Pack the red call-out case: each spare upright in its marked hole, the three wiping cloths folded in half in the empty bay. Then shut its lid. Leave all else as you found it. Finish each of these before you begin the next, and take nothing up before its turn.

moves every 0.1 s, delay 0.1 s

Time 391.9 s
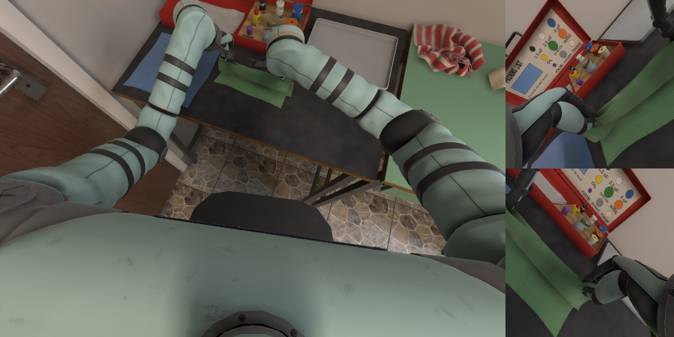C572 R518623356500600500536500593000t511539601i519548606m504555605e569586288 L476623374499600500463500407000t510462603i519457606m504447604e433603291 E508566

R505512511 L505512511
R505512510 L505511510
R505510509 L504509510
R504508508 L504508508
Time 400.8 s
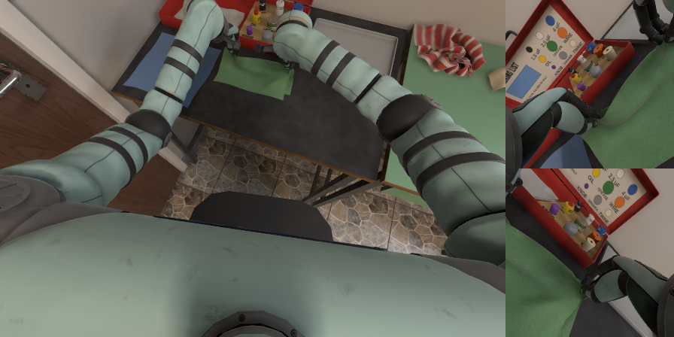C573 R523625369500600500537500593000t514538603i519547604m503542603e566580292 L480623382500600500463500407000t510462603i519457606m504447604e437597298 E508566

R497484494 L500483497
R498484494 L500484498
R499483495 L500484498
R499483495e502493503 L500484498
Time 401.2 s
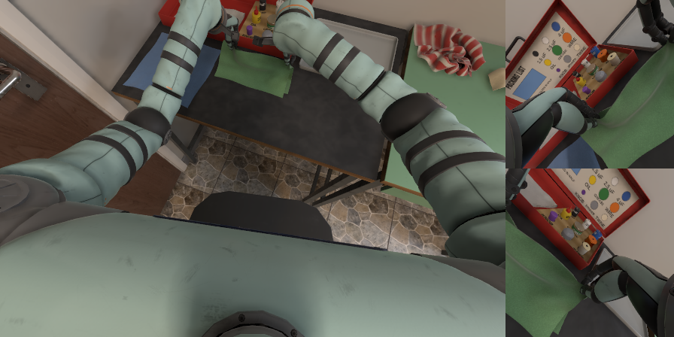C573 R522618367500600500537500593000t514538603i519547604m503542603e567580292 L480617382500600500463500407000t510462603i519457606m504447604e437596299 E508566

R499483496 L500483498
R499483496 L500483498
R499483496 L501484499
R500484498 L501485499
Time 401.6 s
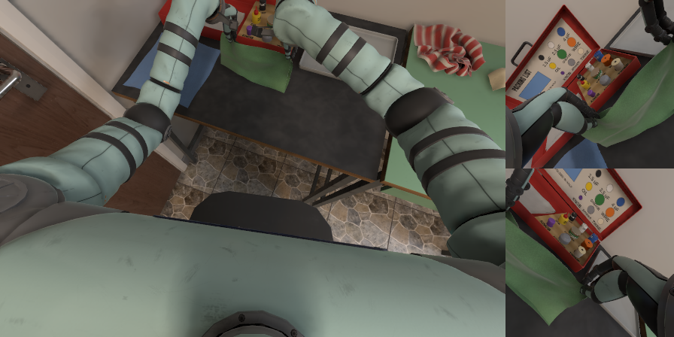C572 R521611366500600500537500593000t514538603i519547604m503542603e568577293 L479610382500600500463500407000t510462603i519457606m504447604e438594300 E508566

R500486498 L500486498
R500487498 L500488499
R500489498 L500490499
R500492498 L500492499
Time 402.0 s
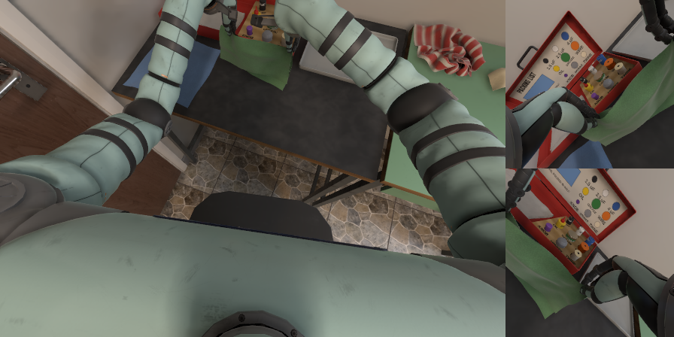C572 R521605366500600500537500593000t514538603i519547604m503542603e568576294 L480605382500600500463500407000t510462603i519457606m504447604e439593302 E508566

R500494498 L500494499
hold
hold
hold
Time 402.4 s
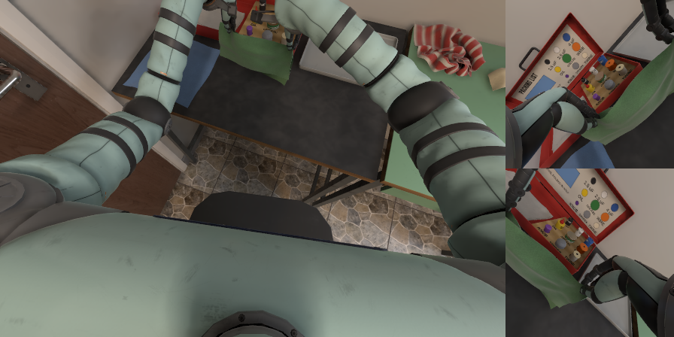C572 R521604365500600500537500593000t514538603i519547604m503542603e568575294 L479603382500600500463500407000t510462603i519457606m504447604e439592302 E508566

hold
hold
hold
hold
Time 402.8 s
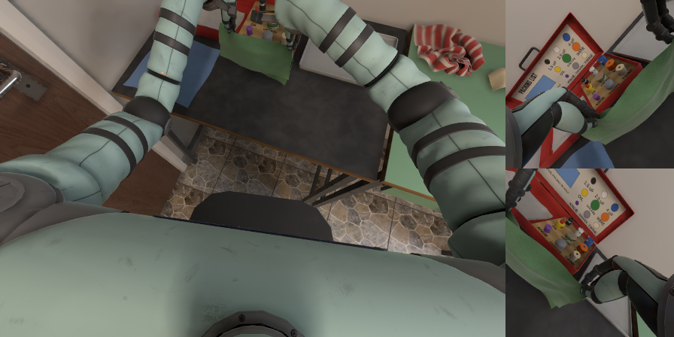C572 R521604365500600500537500593000t514538603i519547604m503542603e568575294 L479603382500600500463500407000t510462603i519457606m504447604e439592302 E508566

hold
hold
hold
hold
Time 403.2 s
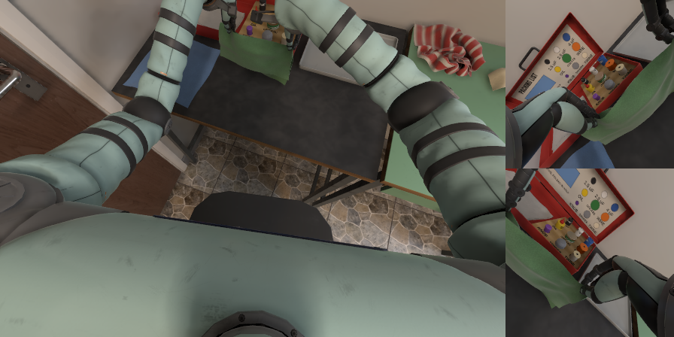C572 R521604365500600500537500593000t514538603i519547604m503542603e568575294 L479604382500600500463500407000t510462603i519457606m504447604e439592302 E508566

hold
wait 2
R499500497 L500500497
R499503495 L499503495
R498507492 L498507492
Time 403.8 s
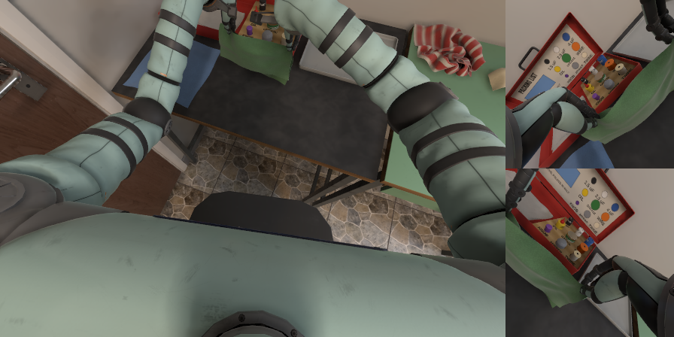C572 R521604365500600500537500593000t514538603i519547604m503542603e568575294 L479604381500600500463500407000t510462603i519457606m504447604e439592302 E508566

R497511490 L497510490
R496513489 L496513488
R495515487 L496514487
R495515486 L495515487
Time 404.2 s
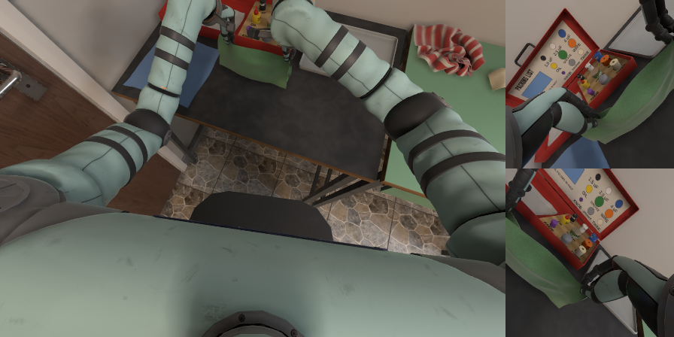C572 R519610361500600500537500593000t514538603i519547604m503542603e568579292 L478610377499600500463500407000t510462603i519457606m504447604e437597298 E508566

R496515486 L495515486
R496515486 L495515486
R495515485e502507495 L495515486
R495514485e501507496 L495514485
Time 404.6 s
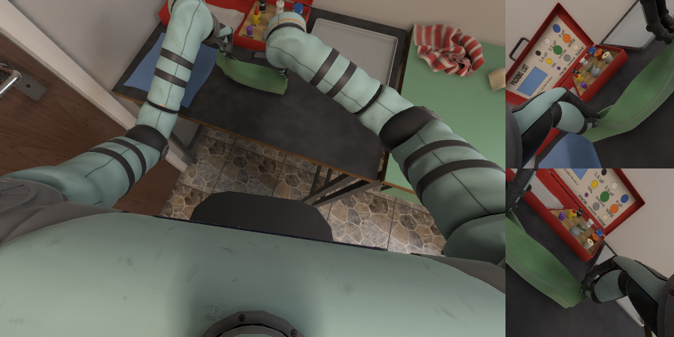C572 R517618355500600500537500593000t514538603i519547604m503542603e568584289 L475617371500600500463500407000t510462603i519457606m504447604e434602292 E508566

R495513486 L495514485
R495512487 L495512486
R496510488 L496510488
R497507490 L497507491
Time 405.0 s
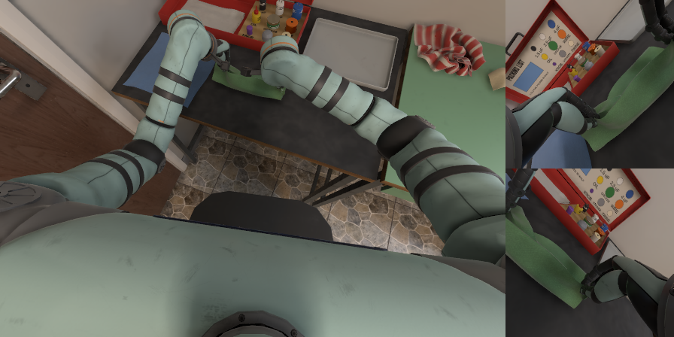C573 R515624349500600500537500593000t514538603i519547604m503542603e569588286 L473624365500600500463500407000t510462603i519457606m504447604e431607285 E508566

R499504493 L498504494
R500501497 L500501497
hold
hold
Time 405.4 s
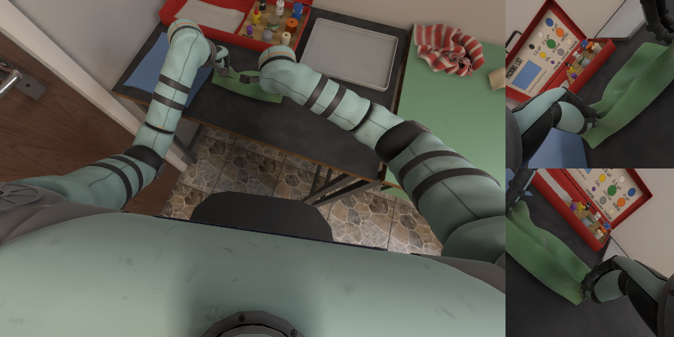C572 R514626347500600500537500593000t514538603i519547604m503542603e569590285 L472626364500600500463500407000t510462603i519457606m504447604e430609283 E508566

hold
R499498496 L499498496
R498498493 L498498493
R497498489 L496498490
R496498487 L496498487
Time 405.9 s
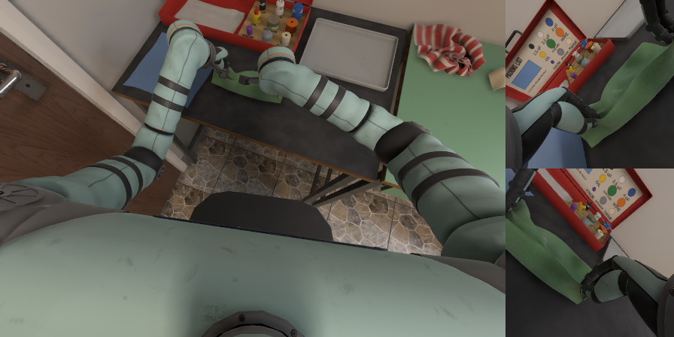C573 R514626346500600500537500593000t514538603i519547604m503542603e568591284 L472626362500600500463500407000t510462603i519457606m504447604e429610282 E508566

R495498486 L495498486
R495498486 L495498486
R495498486 L495498486
R495498486e499503497 L496498486
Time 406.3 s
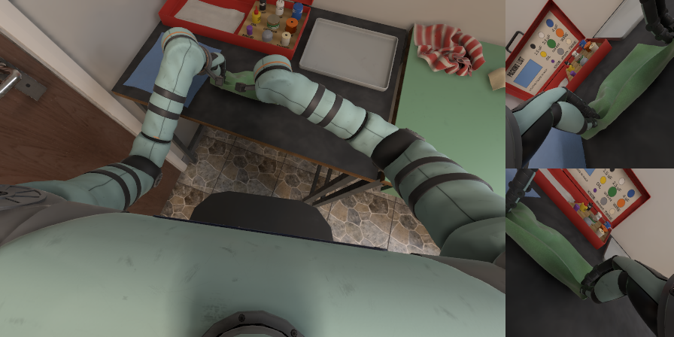C572 R511626341500600500537500593000t514538603i519547604m503542603e568594282 L470625357500600501463500407000t510462603i519457606m504447604e427612277 E508566

R496498489 L496498489
R498499492 L498498492
R499499495
L500498498
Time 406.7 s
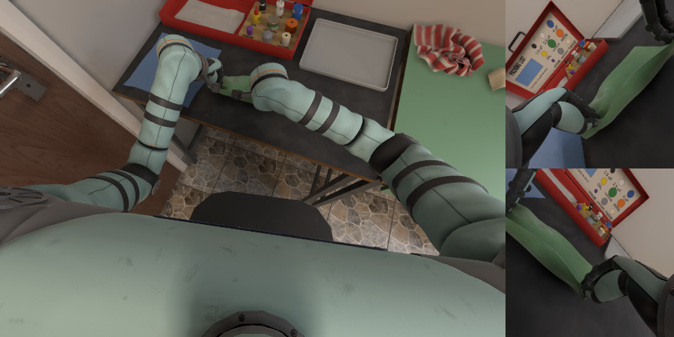C572 R510626336500600500537500593000t514538603i519547604m503542603e567596281 L468625352500600500463500407000t510462603i519457606m504447604e426614274 E508566

hold
hold
R501496499 L500496500
R501493499501500499500 L500493500501500499500
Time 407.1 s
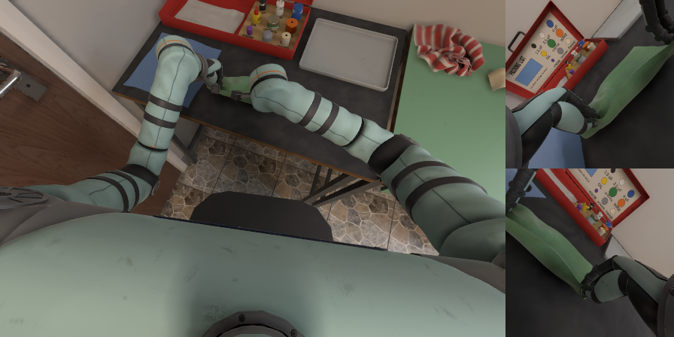C572 R510626336500600500537500593000t514538603i519547604m503542603e567596281 L468625352500600500463500407000t510462603i519457606m504447604e426614274 E508566

R501489500502500499500 L501489500502500499500
R501485501503500499500 L501485500503500499500
R501482501504500499500 L502482500504500498500
R501481501504500498500 L502481501504500498500
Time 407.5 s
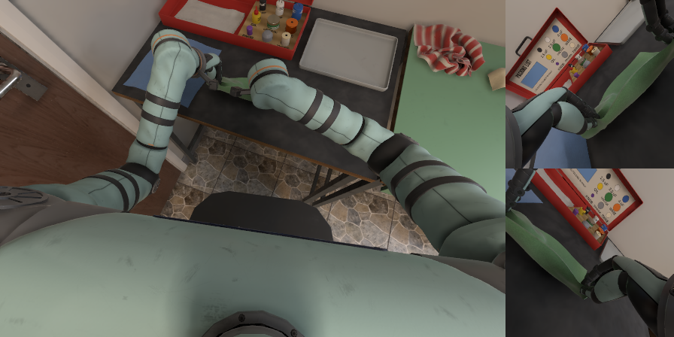C572 R510621337501600504537496593000t514538603i519547604m503542603e566596281 L468620353501600504463504407000t510462603i519457606m504447604e426613275 E508566

R501480501504500498500 L501480502504500499500
R502480502504500498500 L501480503504500499500
R502481503505500498500e501493506 L502480503504500498500
R502481504505500499500 L502480503504500498500
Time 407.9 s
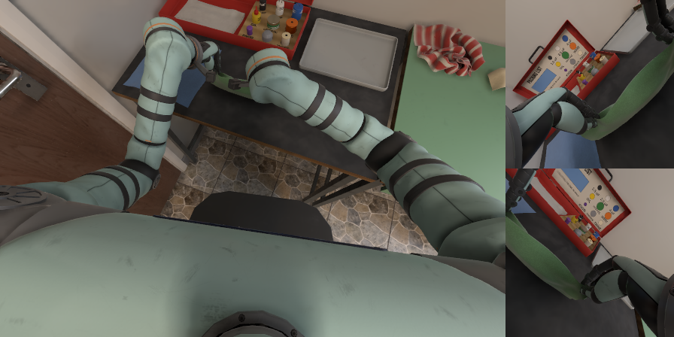C572 R511612338504599510536489592000t514538603i519547604m503542603e565595282 L469612354504599510463511408000t510462603i519457606m504447604e426612277 E508566

R503481504504500499500 L503481504505500499500
R503481505504500498500 L503482505505500499500
R502483504504500498500 L503483505504500499500
R502485503503500499500 L502485504503500499500
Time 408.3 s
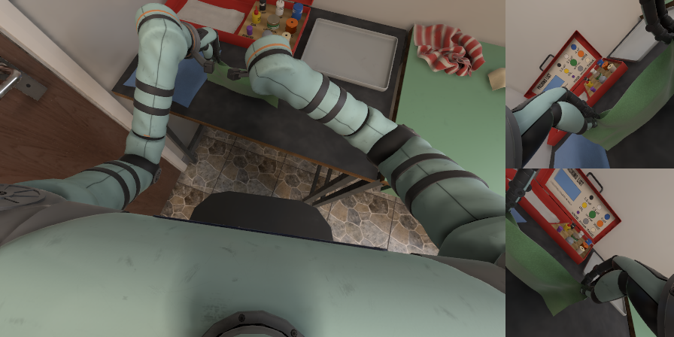C572 R512605341507598516536483592000t514538603i519547604m503542603e565592284 L470604357506598516464518409000t509462603i519457606m504447604e427611280 E508566

R502489502503500499500 L502488502502500499500
R501492501 L501492501502500499500
R501495500 L501495500
hold
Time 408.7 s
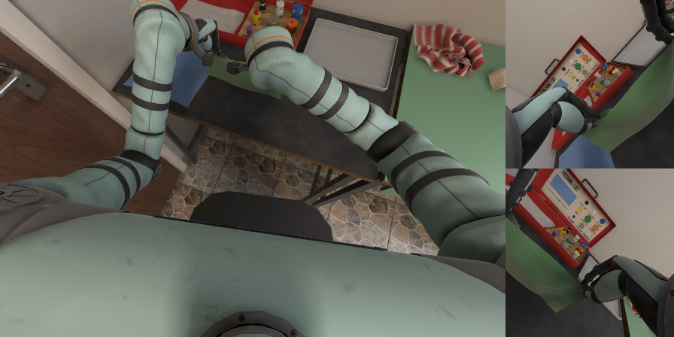C572 R512601342508598519536479591000t514538603i519547604m503542603e564591285 L470601358508598519464521409000t509462603i519457606m504447604e427609282 E508566

hold
hold
hold
hold
